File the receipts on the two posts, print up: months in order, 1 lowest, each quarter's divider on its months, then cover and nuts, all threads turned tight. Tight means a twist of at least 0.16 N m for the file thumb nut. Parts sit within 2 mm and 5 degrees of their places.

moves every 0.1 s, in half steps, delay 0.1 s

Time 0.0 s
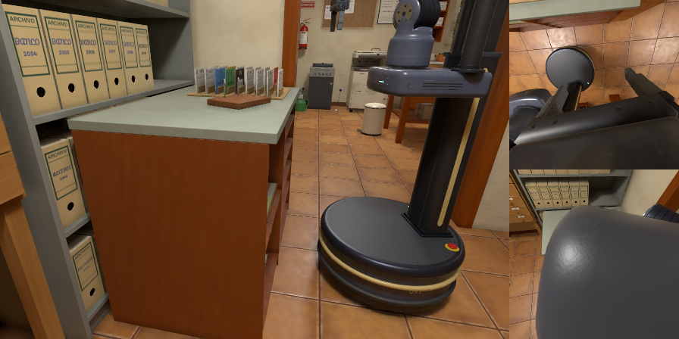C522 R594478619500600500498500600110e628383551

hold
B502497497
B508490491
B517480482
B524470474
B530461467
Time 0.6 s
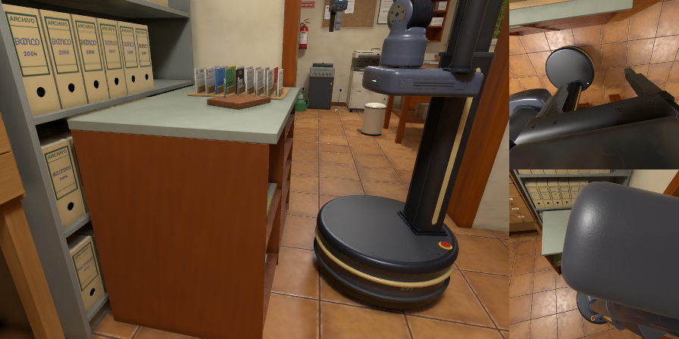C522 R592478627500600500501500600110e625383556

B534455461
B537452458
B537452458
B536452458
B535455460
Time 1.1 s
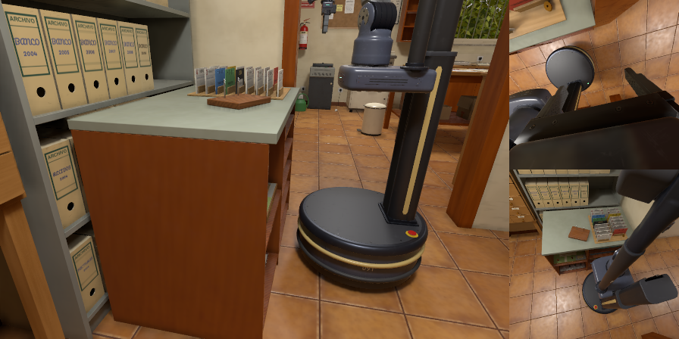C522 R589478661500600500517500599110e611383585

B531460465
B525468472
B517478480
B510488489
hold
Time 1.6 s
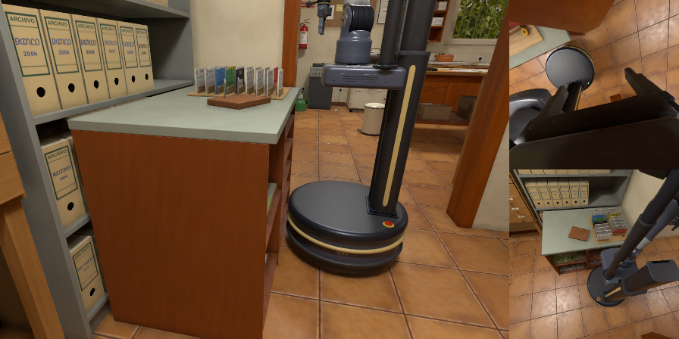C522 R590479686500600499528500596110e603383610

hold
hold
R500500500
hold
hold
R499500482
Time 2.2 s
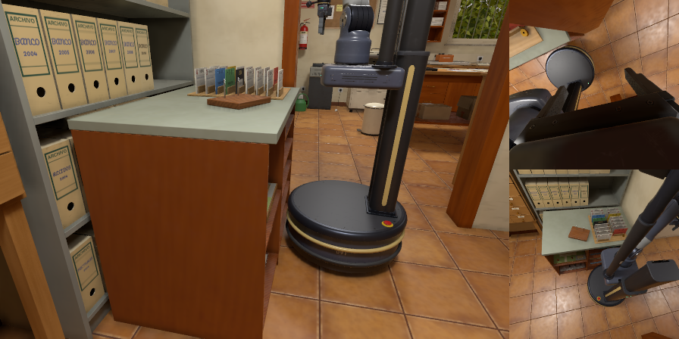C522 R590478686500600500528500596110e602383610

R497500460
R490500434
R482498413
R473498402
R463500401500502500500
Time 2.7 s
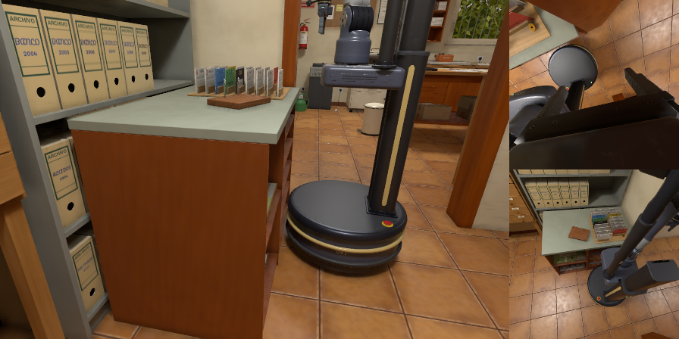C522 R587478669500600500527500596110e604379594

R455500403496504498500
R450500406495506496500
R444500408497508495500
R441500410498510497500
R436500414496508498500
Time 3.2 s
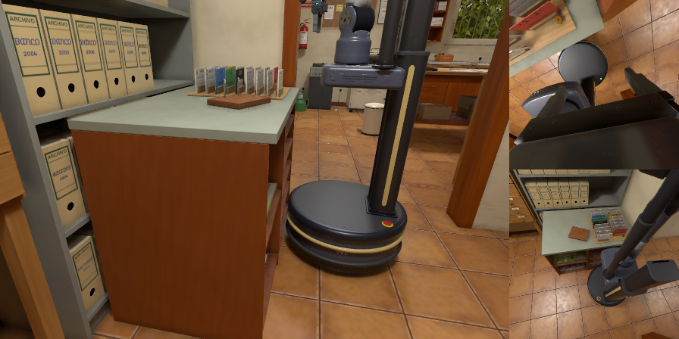C522 R576478645504600499532500595110e609379580

R433500416494508497500
R428500417495508496500
R425500419496508498500
R424500424496506498500
R422500425496506498500
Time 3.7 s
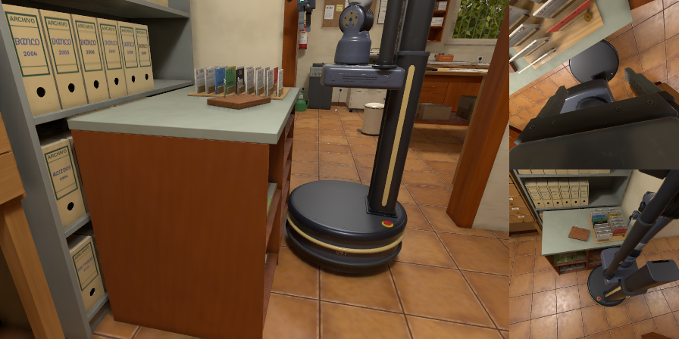C522 R556479620508600497540500592110e612379581

R420502426496508498500
R421506428496508498500
R419512429496506498500
R416516431496506498500
R414522432496506498500
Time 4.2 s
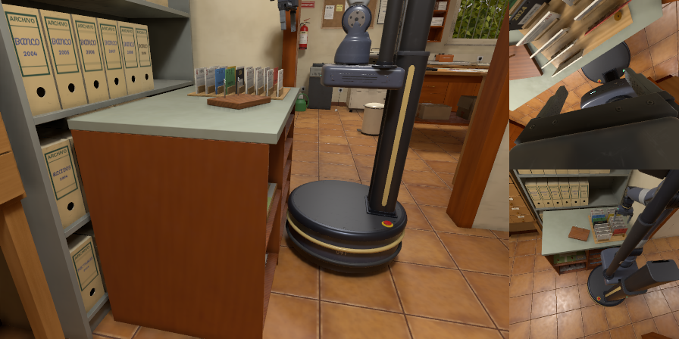C522 R537480601511599495545500589110e601379586

R415528434496506498500
R417530437497506499500
R417534437497506499500
R418536439497504499500
R416536440497504499500
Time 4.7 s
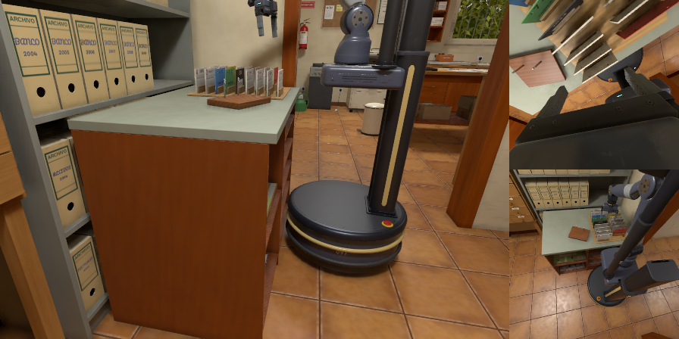C522 R512489581514599493550500587110e573385585

R416536443497506499500
R416536443496506498500
R416536443496504498500
R416540443497504499500
R419546445499506498500
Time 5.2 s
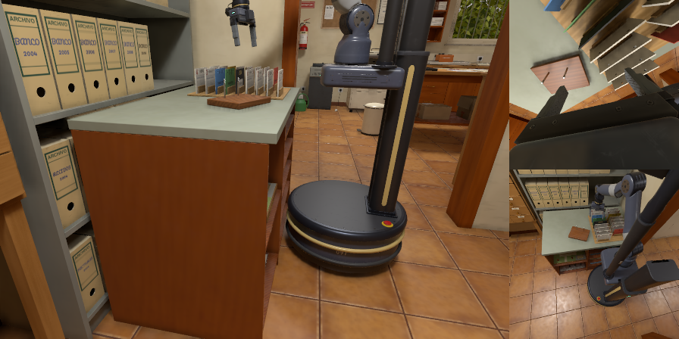C522 R489499565516598490553500585110e550399579

R425556451499508498500
R448570466497506499500
R471578482
R487568494
R497548499
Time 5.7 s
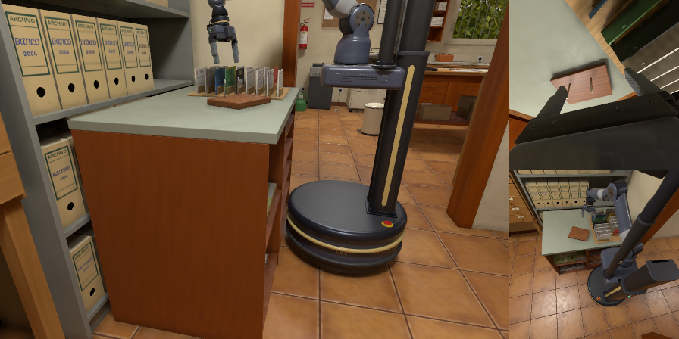C522 R475515555517598489557499582110e536412574

R501524502
R501516502
hold
hold
hold
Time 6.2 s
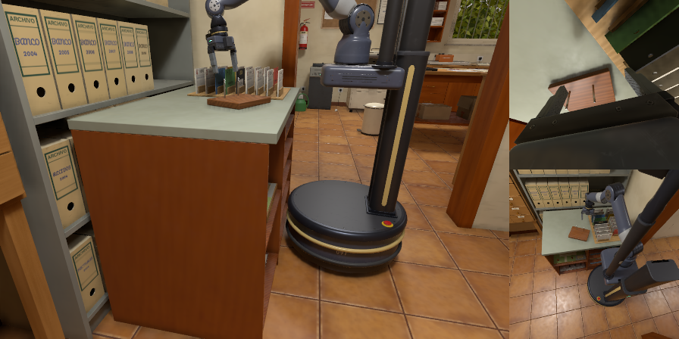C522 R475522554517598489557499582110e533416573

hold
hold
hold
R504496502
hold
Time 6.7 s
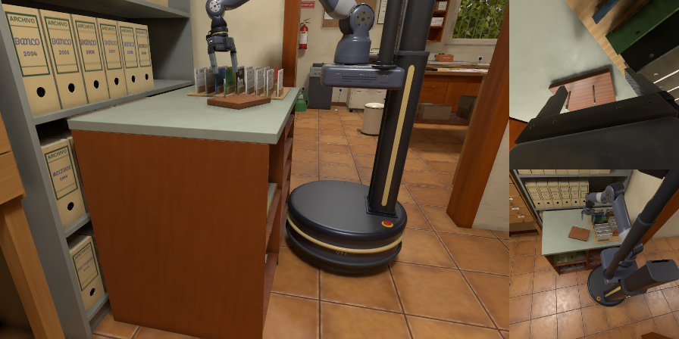C522 R475522554517598488557500582110e534416574

R504496502
hold
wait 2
R501512495
R503526485
R504544470
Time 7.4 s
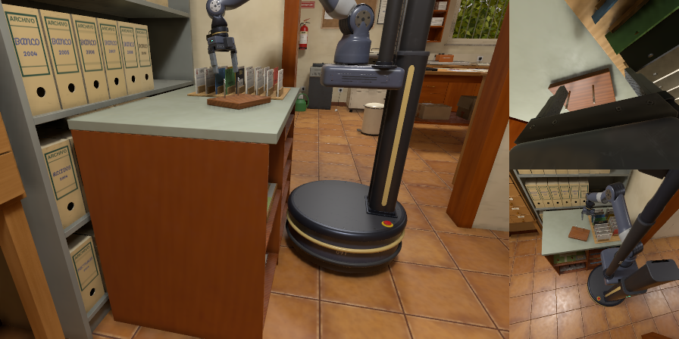C522 R475523554517598488557500582110e534416573

R502556460500502500500
R500570465
R501572478
R502560492
R502540496
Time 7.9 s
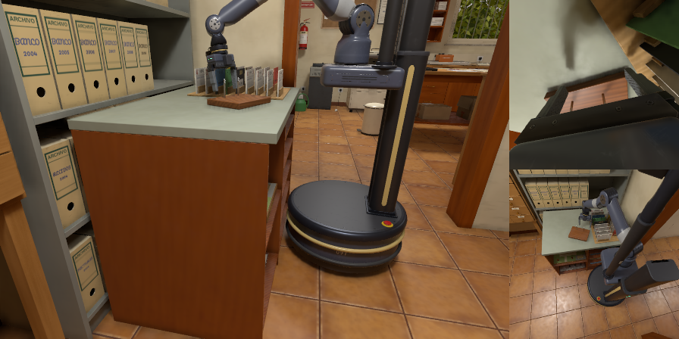C522 R475541545517598489558499582110e527429567

R507520496
R510506494
R513498495
R513496495
R516498495500506500500
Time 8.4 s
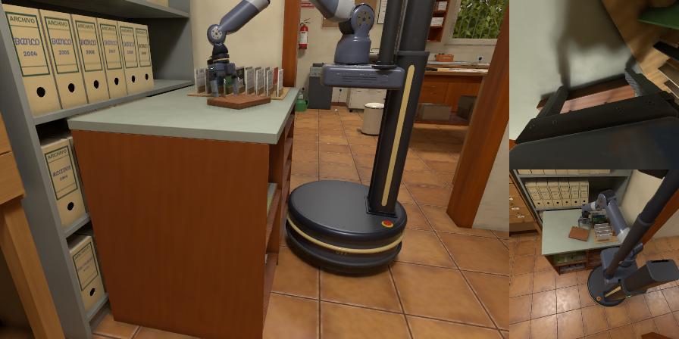C522 R477546544517598488558500582110e527430566

R520498498499512498500
R526498497499516498500
R529498495499520498500
R531500494499520498500
R531500494499520498500
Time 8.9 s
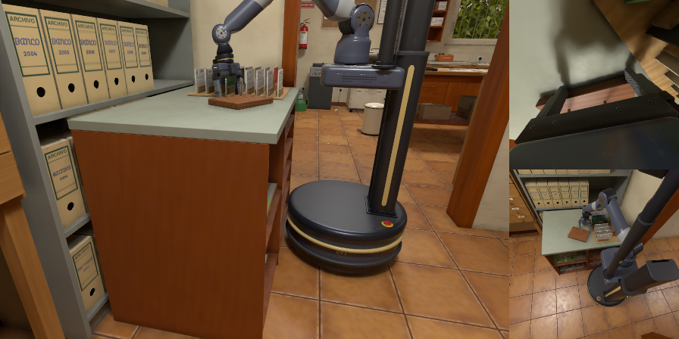C522 R481545543515598487567500574110e529425566

R528500493499520498500
R529498490499520498500
R528498488499520498500
R528498488499522498500
R528500488499522498500
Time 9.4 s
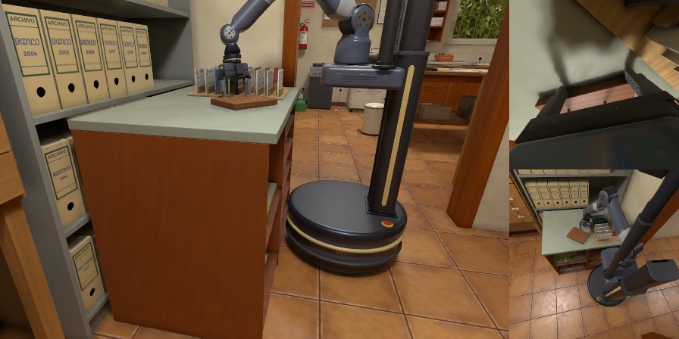C522 R487545542513598485577500564110e531422566

R528500488497520499500
R527500487497520499500
R527498487499520498500
R526498485499520498500
R521498485499516498500
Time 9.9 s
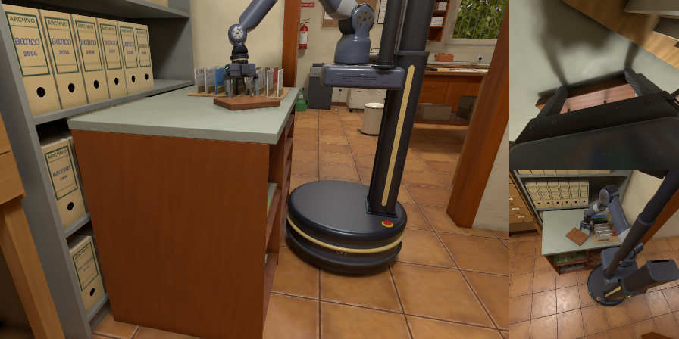C522 R493545539510598483586500550110e534418564

R515500489499510498500
hold
hold
R503498498
R505498497
R511498491499506498500
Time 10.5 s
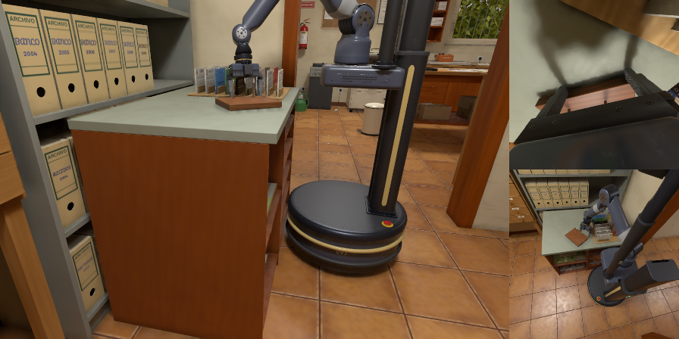C522 R495545538509598482590500544110e535417563

R517498485497512499500
R520498479498514501500
R523500475499514498500
R522500471499512498500
R521498469497510499500
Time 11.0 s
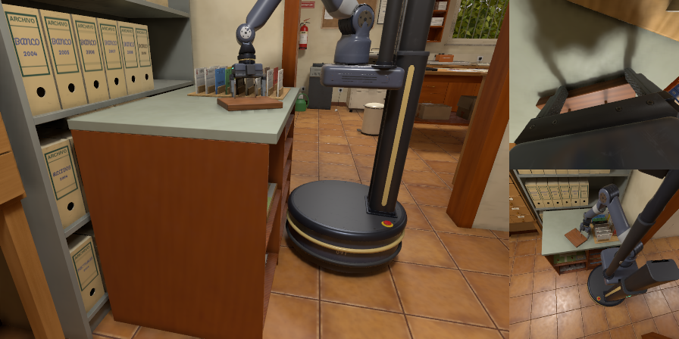C522 R499545535507598482594500535110e537416561

R521498465497506499500
R517498462497504499500
R515498459
R514498460
R514498457
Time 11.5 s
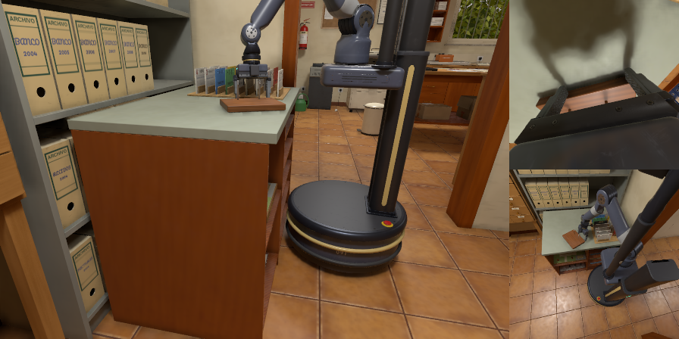C522 R503545526506598481596500528110e540415555

R514500457
R513498458497496499500
R512498461497494499500
R512498461
R512498461497492499500
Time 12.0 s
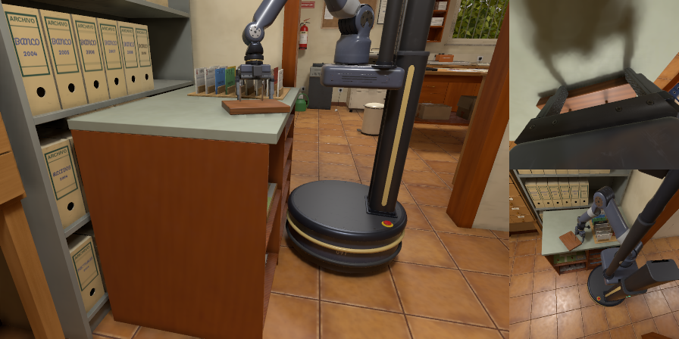C522 R505545517506598481596500529110e542416550

R510498462497490499500
R508500463497490499500
R508500465497490499500
R505498469497488499500
hold
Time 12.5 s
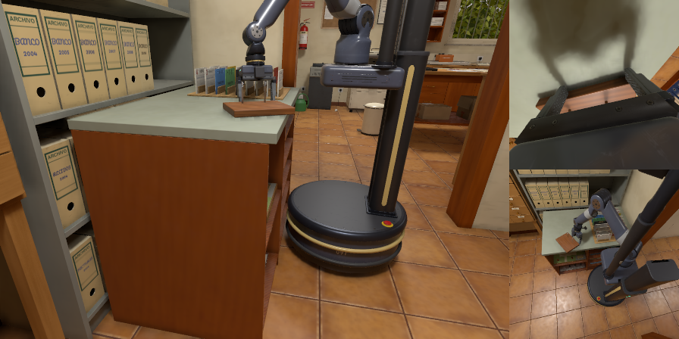C522 R507546510507598482594500534110e543417546

R505498488
hold
hold
hold
R502494503
R499490510
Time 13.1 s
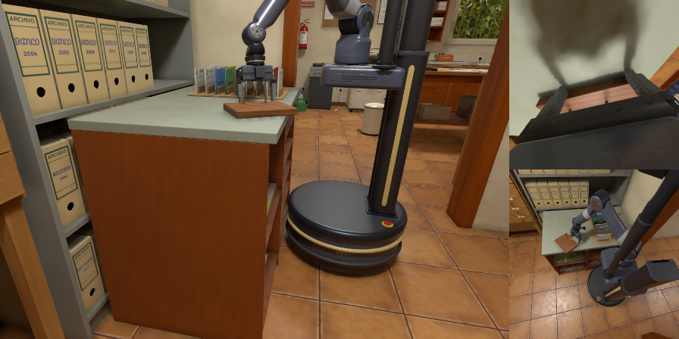C522 R507546508508598482593500537110e543418545

R498478513
R498464513
R499444510
R501430509500498500500
R505438516503490501500
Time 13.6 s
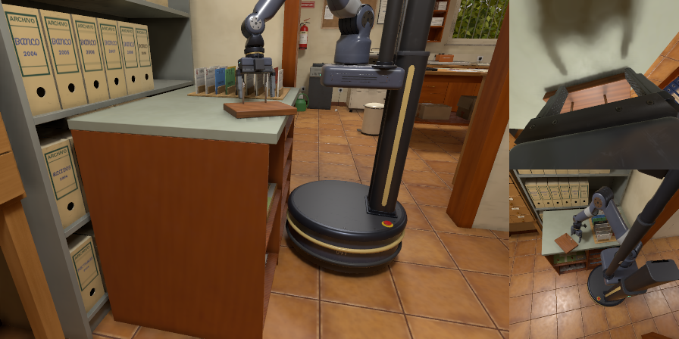C522 R506535510508598481593500538110e547410550

R511454526505478501500
R520462546506468503500
R527460566509462504500
R529454578511460503500
R533448585511458503500
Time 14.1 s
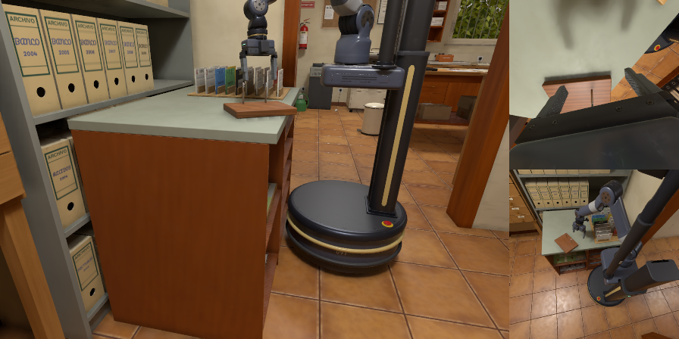C522 R509524520509599488582500558110e553402556

R533444585509458504500
R533440585512458505500
R532440583512460505500
R532440583511460503500
R532442583511460503500
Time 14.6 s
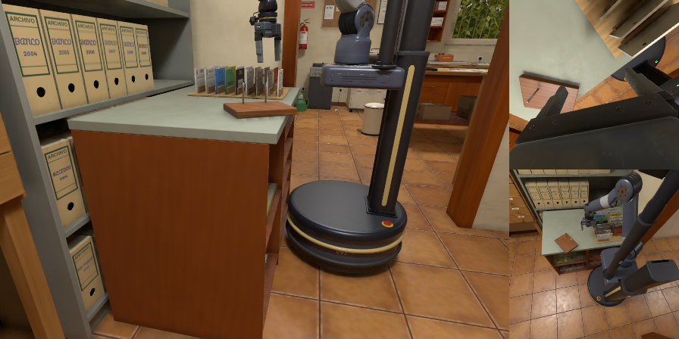C522 R518508543507600501553496585110e568389568

R532442583511458503500
R533440585511458503500
R530440584511460503500
R530440584511460503500
R530440584512460505500
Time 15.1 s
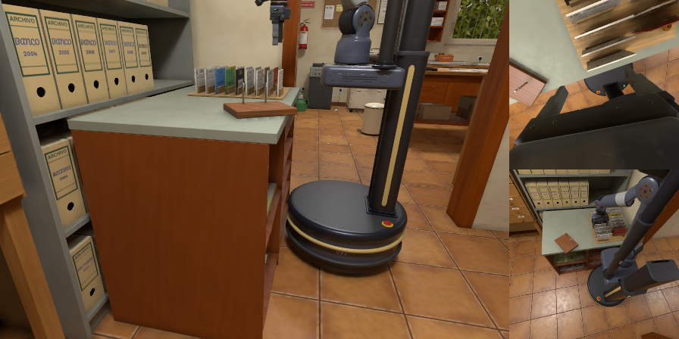C522 R526492566501599512517488598110e588381579

R529440582512458505500
R529442578511458503500
R523450568511462503500
R517458553511466503500
R509464532508476502500
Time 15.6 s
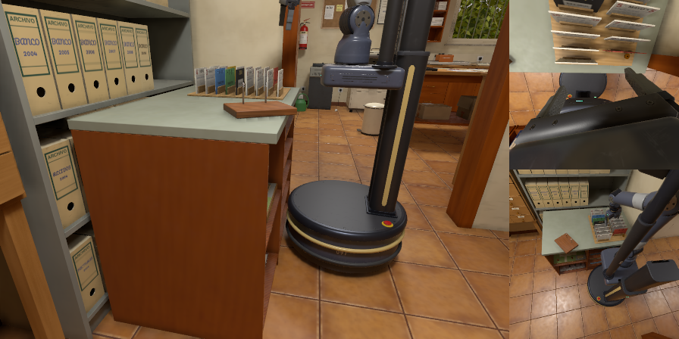C522 R534476588490597520477478595110e615379586

R505470516503488501500
R501482506500494500500
R499496503
hold
hold
